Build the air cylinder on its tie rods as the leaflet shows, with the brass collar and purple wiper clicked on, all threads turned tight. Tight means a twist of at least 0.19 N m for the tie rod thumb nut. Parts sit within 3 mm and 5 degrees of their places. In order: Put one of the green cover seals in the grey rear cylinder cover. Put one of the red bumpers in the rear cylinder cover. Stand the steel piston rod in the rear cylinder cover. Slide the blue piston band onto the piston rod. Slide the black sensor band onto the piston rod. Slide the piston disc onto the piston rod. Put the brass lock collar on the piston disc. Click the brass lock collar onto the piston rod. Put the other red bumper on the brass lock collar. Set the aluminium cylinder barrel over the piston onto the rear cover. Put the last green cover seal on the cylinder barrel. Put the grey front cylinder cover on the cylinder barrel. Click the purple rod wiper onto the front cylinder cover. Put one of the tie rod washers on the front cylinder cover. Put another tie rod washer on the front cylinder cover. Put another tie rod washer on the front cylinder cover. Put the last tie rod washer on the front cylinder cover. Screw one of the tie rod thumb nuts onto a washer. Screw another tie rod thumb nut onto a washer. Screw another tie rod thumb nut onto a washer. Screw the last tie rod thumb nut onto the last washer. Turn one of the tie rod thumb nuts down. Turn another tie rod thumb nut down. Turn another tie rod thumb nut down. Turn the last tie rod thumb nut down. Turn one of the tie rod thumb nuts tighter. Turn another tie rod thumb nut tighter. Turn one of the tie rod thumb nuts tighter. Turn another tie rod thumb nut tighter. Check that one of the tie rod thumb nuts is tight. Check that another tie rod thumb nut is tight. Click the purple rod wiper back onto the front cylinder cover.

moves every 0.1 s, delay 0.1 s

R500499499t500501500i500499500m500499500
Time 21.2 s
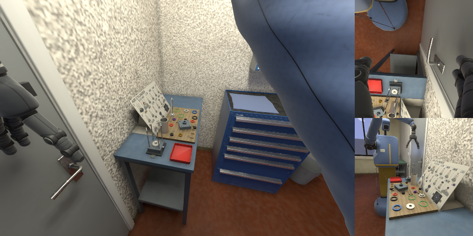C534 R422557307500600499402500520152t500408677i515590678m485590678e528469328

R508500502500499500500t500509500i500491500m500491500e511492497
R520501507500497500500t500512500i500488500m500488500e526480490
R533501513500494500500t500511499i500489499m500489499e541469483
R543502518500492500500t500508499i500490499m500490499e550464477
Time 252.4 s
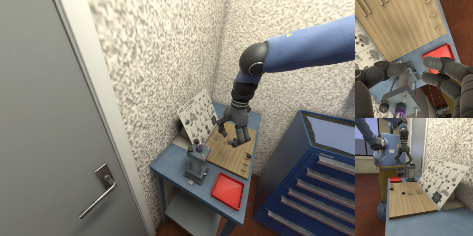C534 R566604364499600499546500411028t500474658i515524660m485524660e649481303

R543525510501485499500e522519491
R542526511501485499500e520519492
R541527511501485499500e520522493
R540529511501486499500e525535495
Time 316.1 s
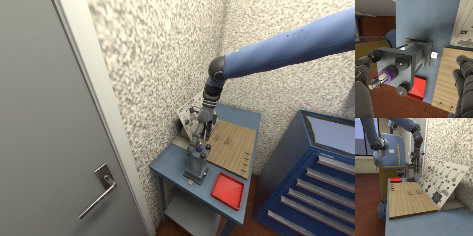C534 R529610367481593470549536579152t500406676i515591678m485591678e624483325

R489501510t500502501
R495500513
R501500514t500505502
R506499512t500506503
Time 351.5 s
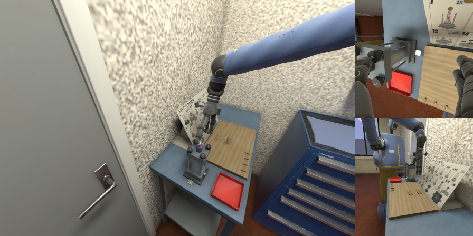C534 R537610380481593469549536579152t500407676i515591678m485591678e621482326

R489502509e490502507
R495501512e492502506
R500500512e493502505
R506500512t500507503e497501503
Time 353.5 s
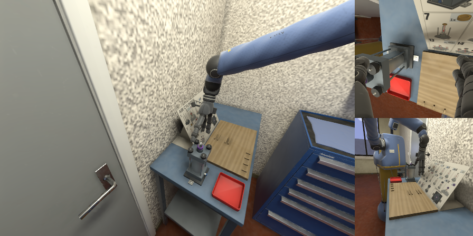C534 R535611385482594471550535579152t500403675i515591678m485591678e617483329

R510500509t500507503
R513500504t500508503
R514500498t500509504
R512500492
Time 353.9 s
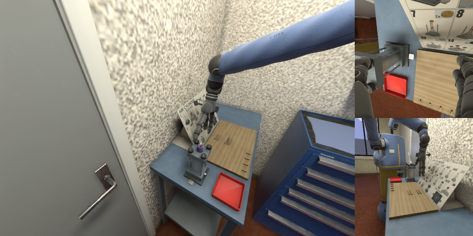C534 R539611387481594470551535579152t500406676i515591678m485591678e618483328

R509501487t500507503
R503502484
R497503483
R490503484t500499500
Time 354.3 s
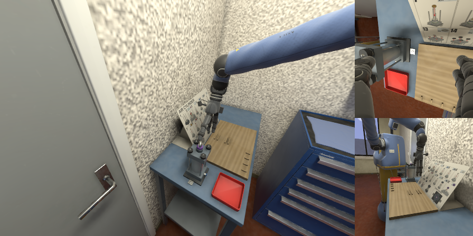C534 R542610383480593469550537578152t500414679i515591678m485591678e623483325

R485503487t500497499
R481504492t500495498
R481504498t500497499
R488503501
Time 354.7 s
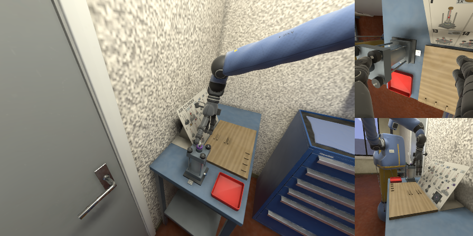C534 R537611380480593469549537579152t500407676i515591678m485591678e622483326

hold
Rt500505502
hold
R498500499t500507503
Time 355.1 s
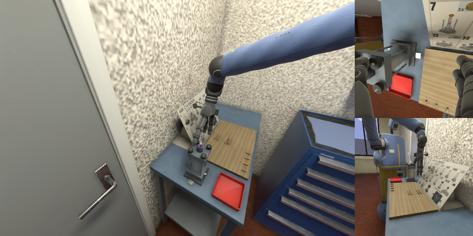C534 R536611380481594470550535579152t500404675i515591678m485591678e621483327

R495500504t500508503
R492500509t500509503
R494500513t500509504
R499501513t500509504
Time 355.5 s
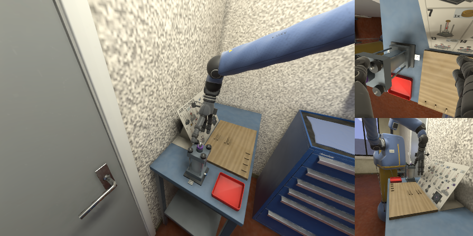C534 R534611383481594470550535579152t500406675i515591678m485591678e619483328

R506501512t500509504
R511500509
R514500503t500508503
R514500497
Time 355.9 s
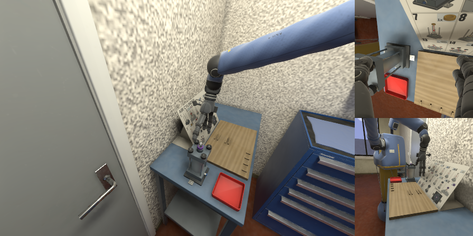C534 R537611387481594470551535579152t500409677i515591678m485591678e618484329

R512500491
R509501487
R503502484t500503501
R497501483t500501500
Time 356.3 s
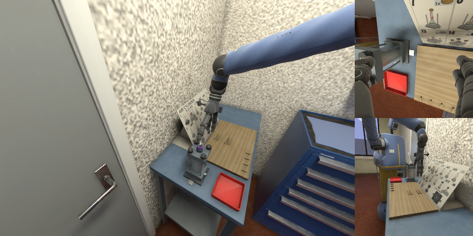C534 R542610384480593470551536578152t500414679i515591678m485591678e623483325

R494494485t500498500e499492494
R493486490t500496499
R494487494t500494498
R497493498t500495498
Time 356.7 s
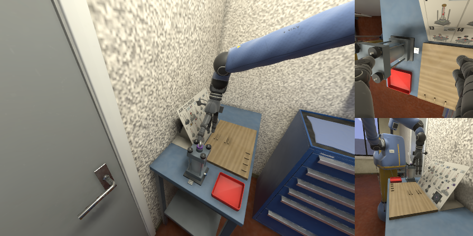C534 R541606380481594471551534579152t500412678i515591678m485591678e623479323

hold
R500499500500500500500
R499500499
R499503500
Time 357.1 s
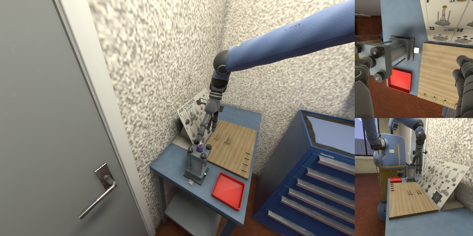C534 R541606380482594471551534579152t500408677i515591678m485591678e623479323

R499508501
R500511501
R499511501
R495506497
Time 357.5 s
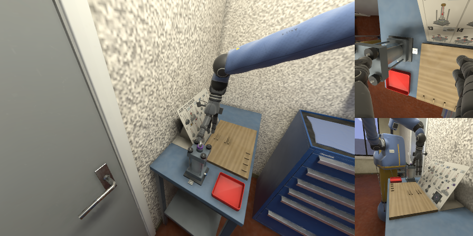C534 R541610381481594471550535579152t500405675i515591678m485591678e623482325

R491503494t500503501
R487502495t500505502
R484501498
R485501504t500506503
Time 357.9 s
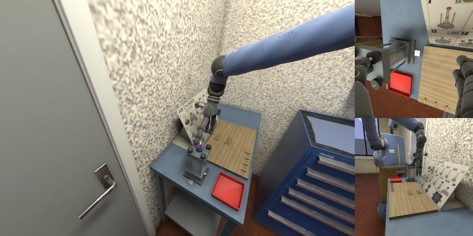C534 R538611380481593470550536579152t500405675i515591678m485591678e622483326

R488501509
R494501512t500507503
R500501513t500508503
R507500512t500508503
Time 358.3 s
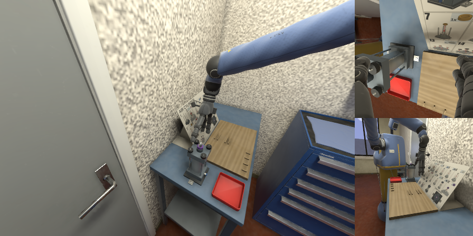C534 R534611384481594470550535579152t500405675i515591678m485591678e618483328

R511500509t500509504
R514500503
R514498498
R511490495t500507503
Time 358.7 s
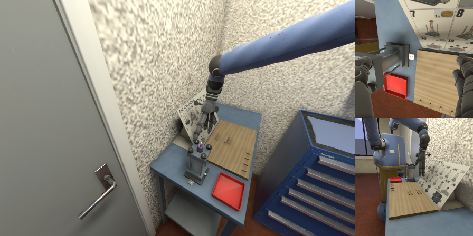C534 R540611387481593470551535578152t500411678i515591678m485591678e619483327

R506483493
R501484488t500498499
R498492482t500495498
R498498486t500495498
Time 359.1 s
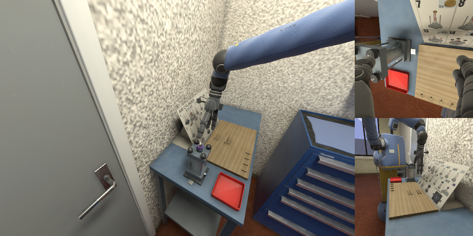C534 R541606384481594471551534579152t500413679i515591678m485591678e621480324

hold
Rt500498499
hold
R499496499
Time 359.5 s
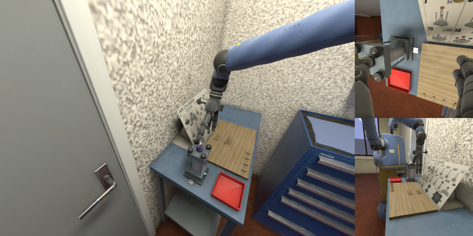C534 R541606381482594471550534579152t500408677i515591678m485591678e623479323

R499485499
R499474499500502500500
R500470500501513499500
R501473501502525498500t500504500i500495500m500496500
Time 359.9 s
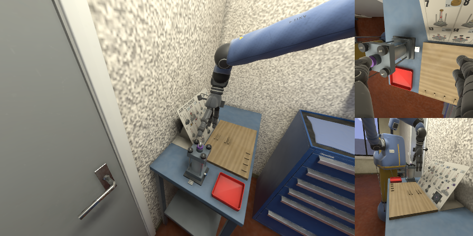C534 R542597382480594473557533575152t500408677i515591678m485591678e625476319

R501474501502531498500t500512500i500488500m500488500e532505482
R500475499502533498500t500512500i500488500m500488500e530505482
R497475497502533498500t500510500i500489500m500489500e527504482
R496475495502533498500t500507500i500489500m500489500
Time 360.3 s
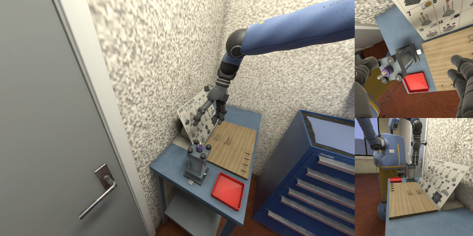C534 R542587382474596487586529542133t500421677i515577678m485577678e637478311

R495475494501533497500t500506500i500489500m500489500
R494476493500533497500t500506500i500489500m500489500
R493477492500533497500t500507500i500489500m500489500
R492477492500533497500t500507500i500489500m500489500e502492489
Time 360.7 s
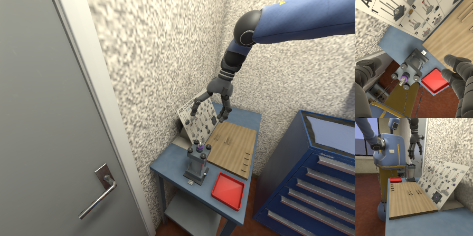C534 R540578380475597501597525496111t500429677i515563678m485563678e642477305

R491477490500533497500t500508500i500489500m500489500e497489491
R489478488499533497500t500508500i500488500m500489500e494488494
R488480487499533497500t500509500i500488500m500488500e491488497
R488483486499533497500t500509500i500488500m500488500e488487499
